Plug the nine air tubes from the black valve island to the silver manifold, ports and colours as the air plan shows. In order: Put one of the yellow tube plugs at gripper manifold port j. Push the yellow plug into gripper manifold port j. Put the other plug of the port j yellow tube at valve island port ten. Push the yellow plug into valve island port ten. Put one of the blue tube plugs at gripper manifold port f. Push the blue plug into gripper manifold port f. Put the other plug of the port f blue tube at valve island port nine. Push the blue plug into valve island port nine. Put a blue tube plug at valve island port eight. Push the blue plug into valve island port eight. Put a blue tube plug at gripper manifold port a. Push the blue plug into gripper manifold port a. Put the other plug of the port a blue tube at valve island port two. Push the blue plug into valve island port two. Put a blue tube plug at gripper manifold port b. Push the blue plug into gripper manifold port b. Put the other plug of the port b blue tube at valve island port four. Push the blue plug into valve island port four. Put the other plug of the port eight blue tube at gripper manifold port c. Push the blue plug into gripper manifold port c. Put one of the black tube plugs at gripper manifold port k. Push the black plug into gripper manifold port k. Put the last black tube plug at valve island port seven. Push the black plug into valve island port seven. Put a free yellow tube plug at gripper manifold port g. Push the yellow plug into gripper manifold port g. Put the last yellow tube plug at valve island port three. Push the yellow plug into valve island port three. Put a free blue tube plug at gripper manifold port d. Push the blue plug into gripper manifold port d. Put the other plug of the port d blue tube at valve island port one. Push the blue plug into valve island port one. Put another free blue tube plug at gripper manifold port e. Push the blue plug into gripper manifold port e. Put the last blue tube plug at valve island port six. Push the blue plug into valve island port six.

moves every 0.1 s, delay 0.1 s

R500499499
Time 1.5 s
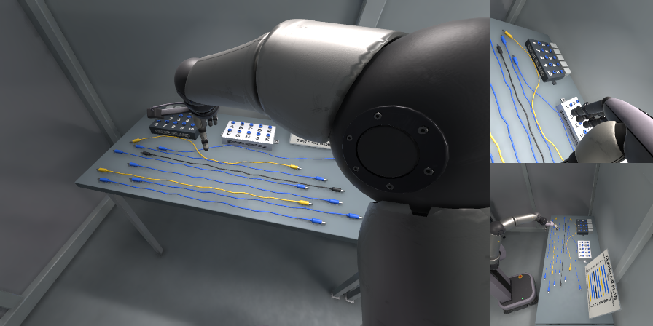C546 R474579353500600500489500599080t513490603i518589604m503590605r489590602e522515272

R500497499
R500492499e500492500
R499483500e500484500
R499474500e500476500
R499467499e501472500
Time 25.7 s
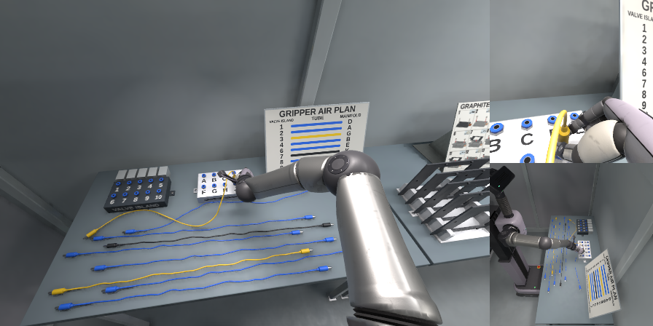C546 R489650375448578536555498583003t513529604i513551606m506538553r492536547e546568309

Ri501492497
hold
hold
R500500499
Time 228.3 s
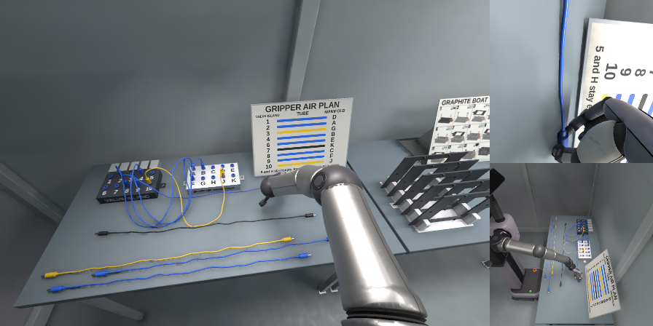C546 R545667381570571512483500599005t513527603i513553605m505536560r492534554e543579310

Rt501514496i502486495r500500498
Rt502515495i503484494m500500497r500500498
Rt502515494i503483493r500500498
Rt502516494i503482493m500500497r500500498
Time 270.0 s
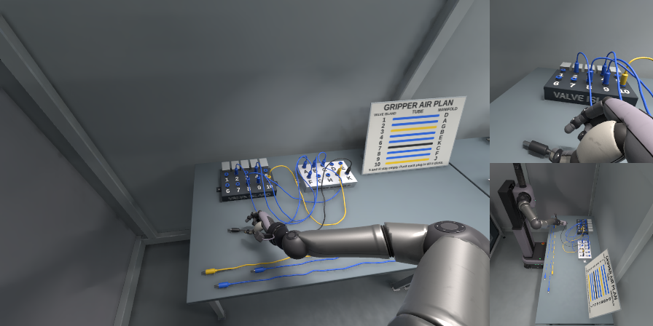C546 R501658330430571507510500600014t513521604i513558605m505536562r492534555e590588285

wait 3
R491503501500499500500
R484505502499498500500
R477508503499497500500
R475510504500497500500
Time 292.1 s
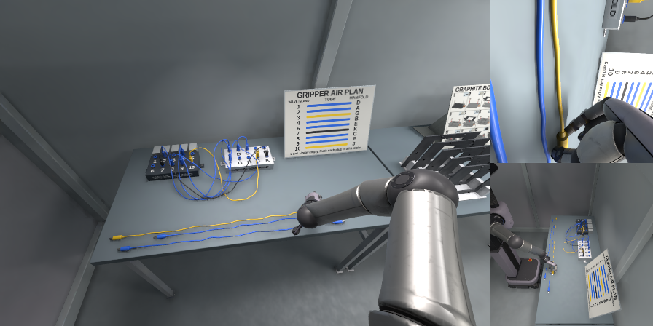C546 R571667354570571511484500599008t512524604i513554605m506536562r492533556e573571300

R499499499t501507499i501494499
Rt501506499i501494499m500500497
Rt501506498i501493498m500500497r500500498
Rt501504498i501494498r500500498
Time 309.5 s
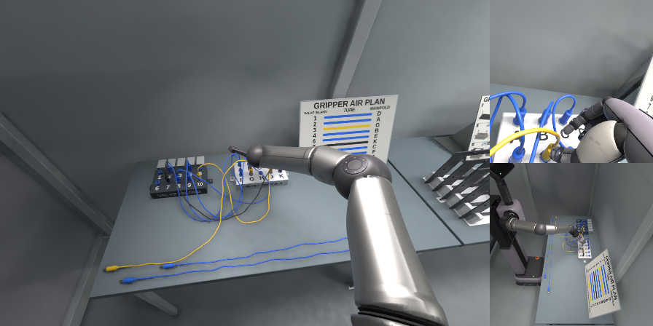C546 R507641388470594519554500584011t513523605i513556605m505536562r492534555e553569308

R489467452502485510500e547480479
R483480442502484510500e544489479
R479489439502484510500e538496481
R478494440502485509500e532500483
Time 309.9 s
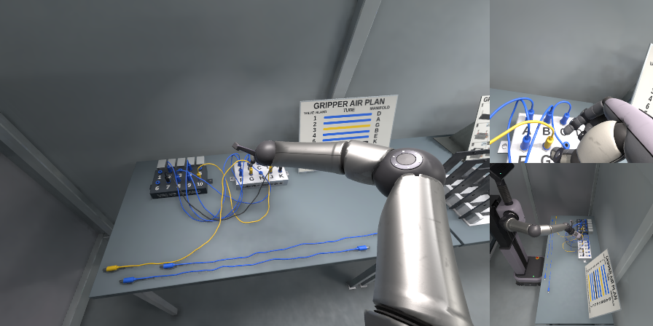C546 R505630377460590516542503591011t513522604i513556605m505537562r492534555e566561302

R479496445502487508500
R482497452501489507500
R487498466501492505500
hold
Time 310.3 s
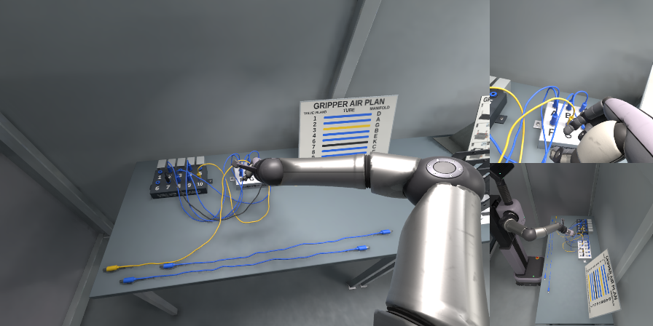C546 R498628360450586512528503596011t513522604i513556605m505537562r492534555e575562298

hold
hold
hold
hold
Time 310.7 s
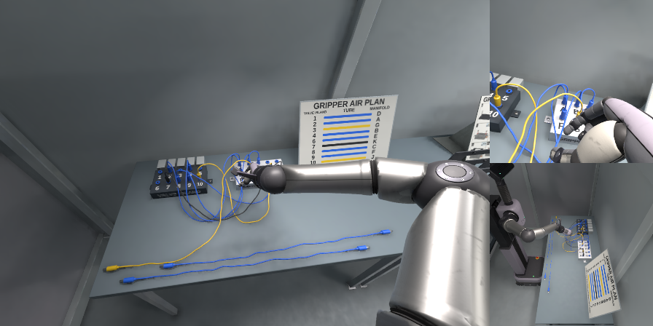C546 R497628355447584510524504597011t513522604i513556605m505537562r492534555e577562296

B499503500
B498510500
B496522500
B494534500
B492546500
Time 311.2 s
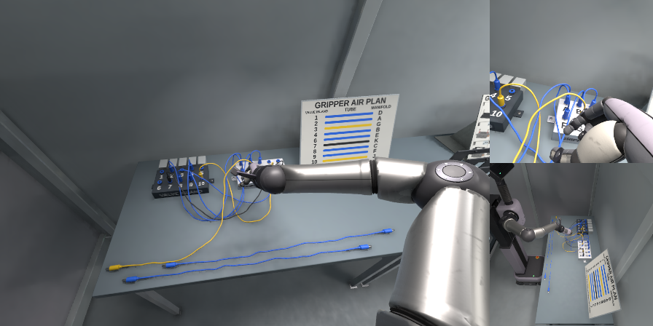C546 R496628355447584509524504597011t513522604i513556605m505537562r492534555e572562296

B491554500
B490561500
B488565500
B488568500
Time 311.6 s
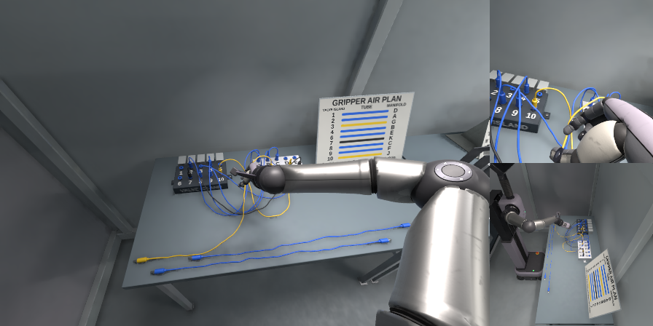C546 R496628355447584510524504597011t513522604i513556605m505537562r492534555e576562297

B488568500
B489566500
B489562500
B490555500
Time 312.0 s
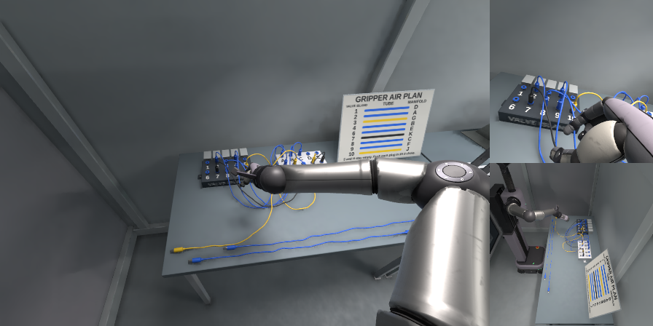C546 R497628355447585510524504597011t513522604i513556605m505537562r492534555e574562296

B492546500
B494536501
B496525501
B497513500
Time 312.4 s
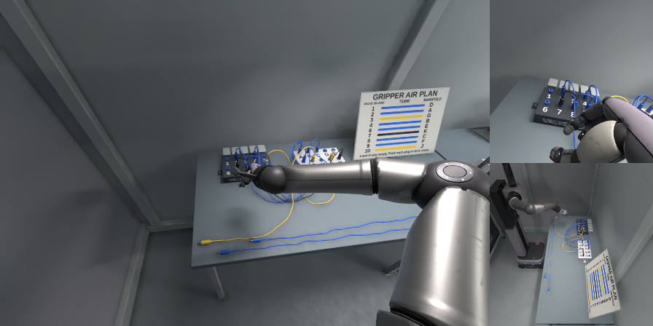C546 R497628355448585510524504597011t513522604i513556605m505537562r492534555e578562297

hold
hold
hold
hold
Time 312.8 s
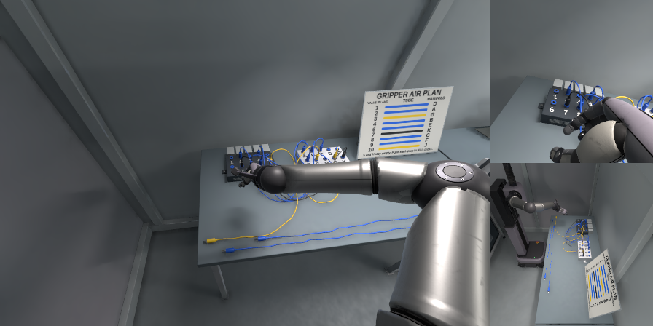C546 R497628355447584510524504597011t513522604i513556605m505537562r492534555e576562297

R497499499
hold
hold
R495506487501497502500
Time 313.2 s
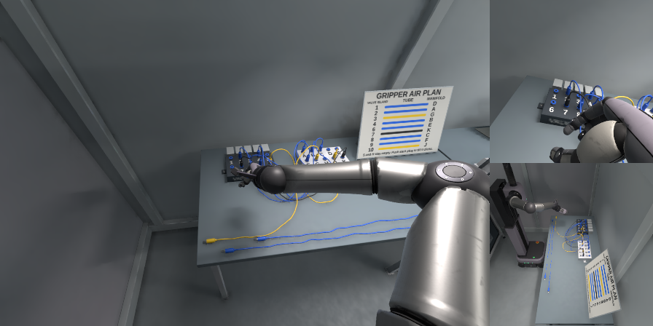C546 R497628355447584510524504597011t513522604i513556605m505537562r492534555e577562297

R490514475501493505500
R485523459502488507500
R482528450502485509500
R480531444502484510500
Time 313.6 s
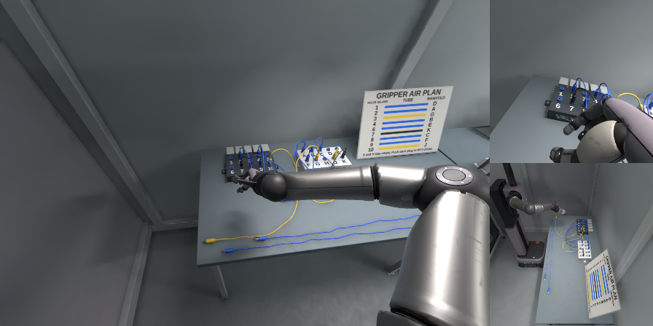C546 R495631349444582508518504598011t513522604i513556605m505537562r492534555e578565296

R479533442502483511500
R478535445502483511500
R478537452502485510500e506546493
R478538464502488508500e499546496
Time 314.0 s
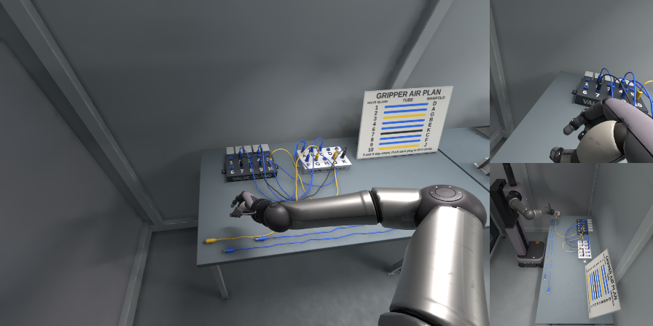C546 R487643331434575498499502600011t513522604i513556605m505537562r492534555e583579294

R480539476
R483535486501495503500
R485529492
R490519496
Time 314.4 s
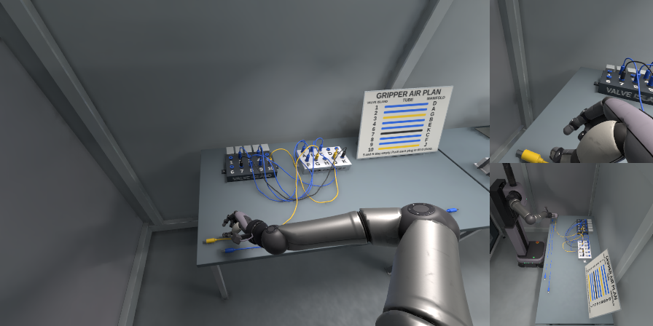C546 R482653323430572493490500600011t513522604i513556605m505537562r492534555e581588294

hold
R497504499500500501500
hold
hold
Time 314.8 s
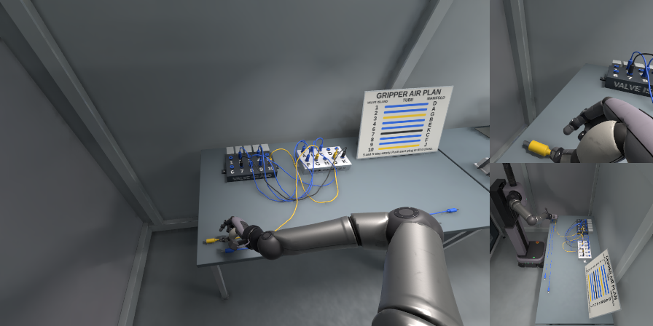C546 R480657322430571492489500599011t513522604i513556605m505537562r492534555e579593294

hold
R484505499500499500500
R471511498500498500500
R469517498500496499500
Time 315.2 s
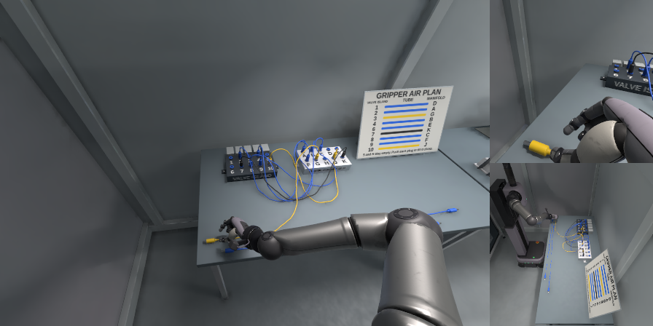C546 R479658322429570492489500599011t513522604i513556605m505537562r492534555e578593294

R476520498500496499500
R486519499501496499500
R493517498501496500500
R495513499
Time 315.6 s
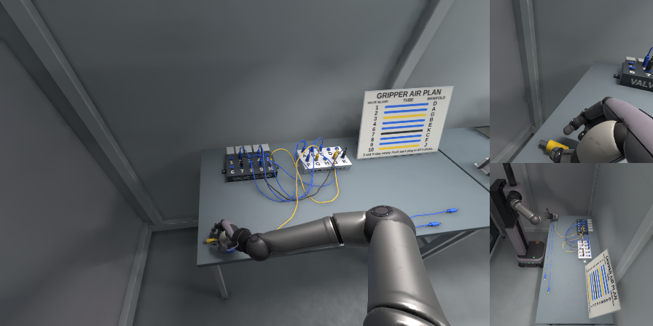C546 R471664322430571489485500599011t513522604i513556606m505537562r492534555e570598298

R497510500
R498507500
hold
hold
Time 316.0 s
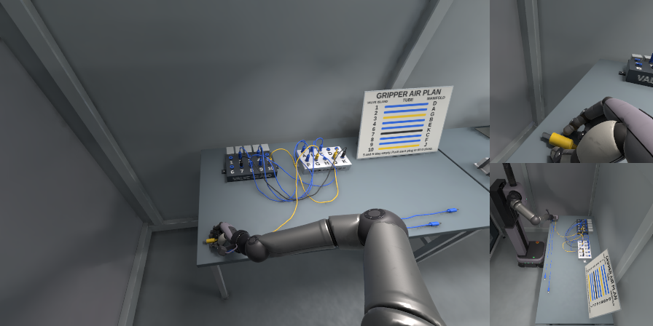C546 R471667322430571488483499598011t513522604i513556605m505537562r492534555e570600298

R499501499t499501500
hold
Ri499500500
Rt499504500i500495500
Rt499505500
R499500499i500494500
Rt499505500i500493500
